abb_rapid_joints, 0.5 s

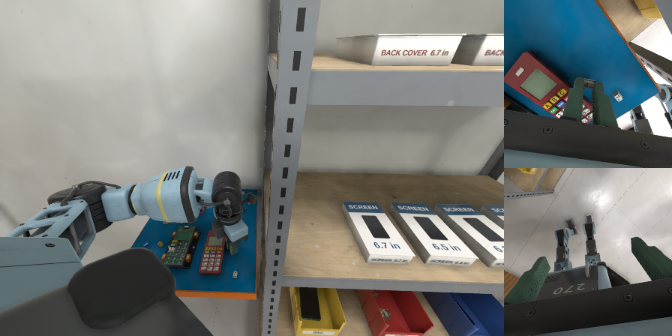R joints 121 31 -52 129 -52 115 -70, 264 -141 357, 0 0 -100, 0 -100 0, 110. L joints 66 65 -54 116 -108 93 -153, 412 342 42, 0 -1 -100, -31 -95 1, 13. Torso joints 458. Base. Head 39 32. Camera 152 56 547, 66 54 -52, 63 -78 0
T_ROB_R: MoveAbsJ [120.6,30.7,-52.1,129.2,-52.3,115.4,-69.6], vmax, fine, tool0;
T_ROB_R: g_MoveTo 110.0;
T_ROB_L: MoveAbsJ [65.6,64.5,-53.7,116.2,-107.6,92.8,-153.0], vmax, fine, tool0;
T_ROB_L: g_MoveTo 12.7;
Set_torso [458.0];
Set_base [0.0,0.0,0.0];
Set_head [39.0,31.5];

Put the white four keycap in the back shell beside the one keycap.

T_ROB_R: MoveAbsJ [120.5,30.7,-52.1,129.2,-52.3,115.4,-69.6], vmax, fine, tool0;
T_ROB_L: MoveAbsJ [55.6,87.6,-49.9,125.3,-99.4,79.1,-127.9], vmax, fine, tool0;
T_ROB_L: g_MoveTo 10.0;
Set_base [0.1,-0.1,0.0];
